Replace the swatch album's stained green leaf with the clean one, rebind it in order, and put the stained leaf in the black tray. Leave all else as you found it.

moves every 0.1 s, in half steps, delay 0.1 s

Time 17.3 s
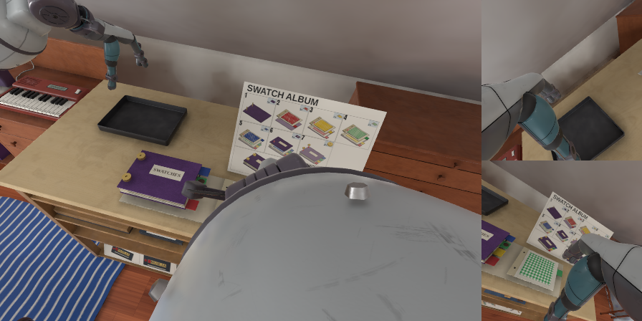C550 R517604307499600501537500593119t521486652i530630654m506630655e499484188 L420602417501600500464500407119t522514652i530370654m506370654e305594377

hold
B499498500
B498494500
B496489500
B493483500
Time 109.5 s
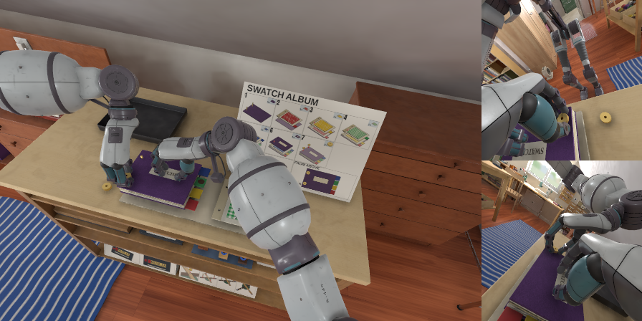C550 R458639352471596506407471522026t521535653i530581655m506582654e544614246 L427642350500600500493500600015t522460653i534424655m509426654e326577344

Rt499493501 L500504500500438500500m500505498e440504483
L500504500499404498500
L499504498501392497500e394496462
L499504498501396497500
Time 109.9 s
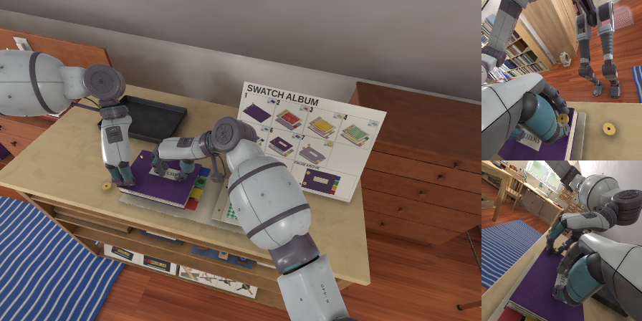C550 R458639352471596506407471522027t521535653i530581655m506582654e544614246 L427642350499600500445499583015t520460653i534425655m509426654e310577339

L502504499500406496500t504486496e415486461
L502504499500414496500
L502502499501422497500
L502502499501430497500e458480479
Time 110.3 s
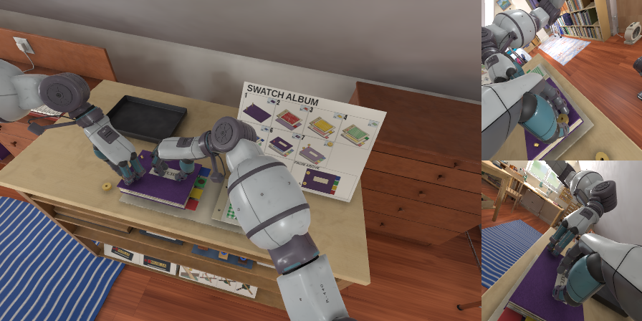C550 R458639352471596506407471522027t521534653i530581655m506582654e544614246 L427642350499600500404499529015t520461653i534426654m509426654e295573332

L502504499501434497500e467494481
L502504499501436497500
L502504499501436497500
L502504499500436500500t505486497m500504499
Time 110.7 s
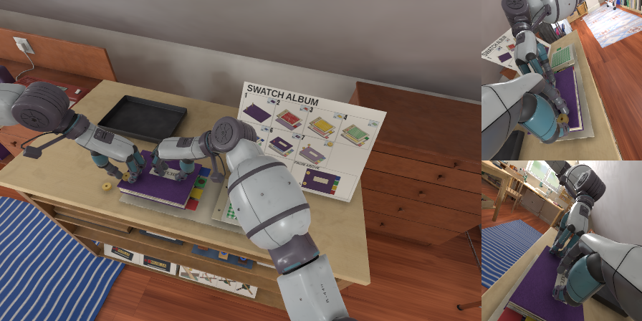C550 R458639352471596506407471522027t521534653i530581655m506582654e544614246 L427642350500600500402500480015t520461653i534426655m509426654e290573329

Rt499495501 L502502499500434500500
L502502499500430500500
L504502500503424501500e531518519
L504502500503418501500
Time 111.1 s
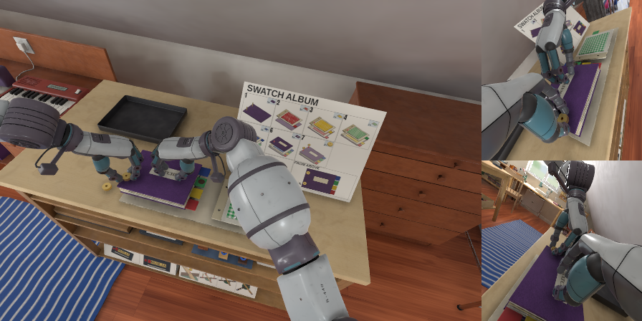C550 R458639352471596506407471522027t521534653i530581655m506582654e544614246 L427642349500600499424500435015t521460653i534425655m509426654e293576331

L504502500501408502500
L504502500501400502500e596530544
Rt500495501 L504502500501394502500
L504500500502396503500e620534541
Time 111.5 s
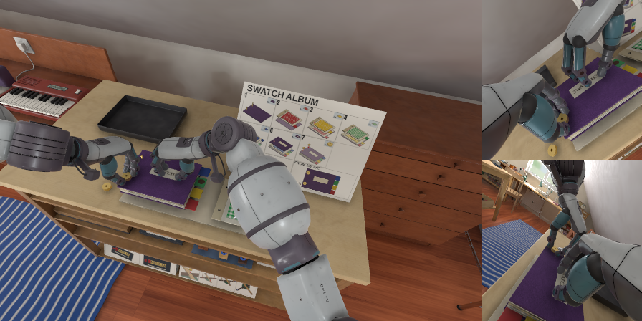C550 R458639352472596506407471522027t521534653i530581655m506582654e544614246 L427642349502600499485500401015t521460653i534425655m509426654e310583338

L503500501500412504500
Rt500495501 L504500502500428504500e586506524
L503500501500436504500e577448530
L503500501500454504500t502494498i499503499m500502499e561426526
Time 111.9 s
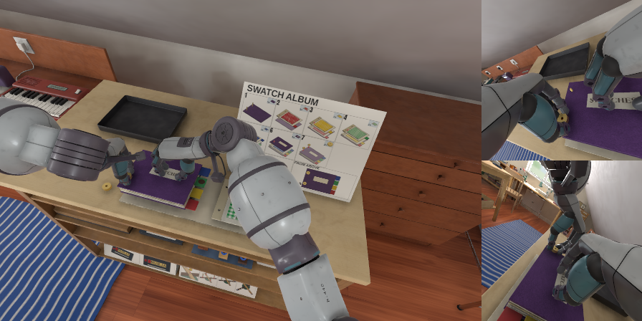C550 R458639352472596506407471522027t521535653i530581655m506582654e544614246 L427642349502600500546499411015t522460653i534424655m509426654e328582344

Lt500501500i500501500m500500501e530446514
L499500503499524503500i500499500m500499500e487460501
L498502501499572503500t500501500
L498502501498600501500t500501500i500499500m500499500e405462477
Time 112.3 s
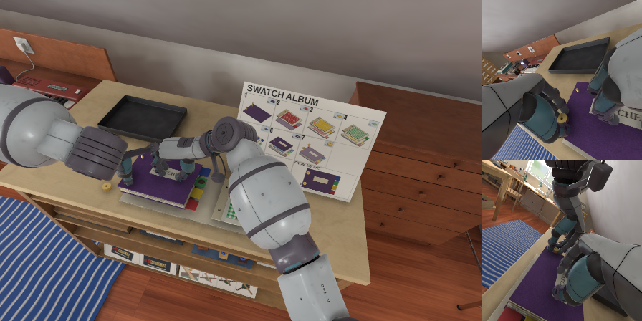C550 R458639352471596506407471522026t521535653i530581655m506582654e544614246 L427642349500600500544500410018t521462654i534423655m509425655e326572344

L498502501497608499500t500501500i500498500m500498500
L498504501497608499500t500505500i500494500m500494500e384476457
L498504501499606498500t500507499i500493499m500491499
L500504500498596497500t499507499i500494499e404482456
